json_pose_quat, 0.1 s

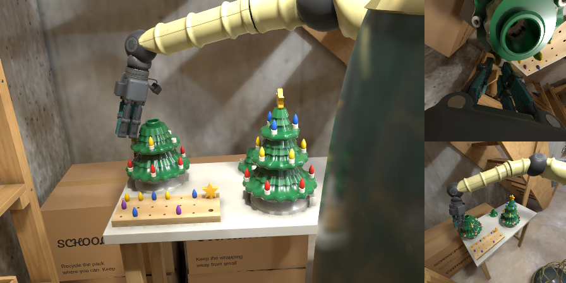R 954 108 181, 0 31 -95, -100 -2 -1, 20. Base. Camera -21 276 504, 85 -37 -36, -42 -91 -6
{"arm": {"position": [0.954, 0.108, 0.181], "rotation": [0.111, -0.704, 0.693, 0.107], "gripper": 0.020}, "base": [0.000, 0.000, 0.000]}

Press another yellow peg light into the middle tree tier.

{"arm": {"position": [0.950, 0.110, 0.210], "rotation": [0.115, -0.680, 0.717, 0.104]}}
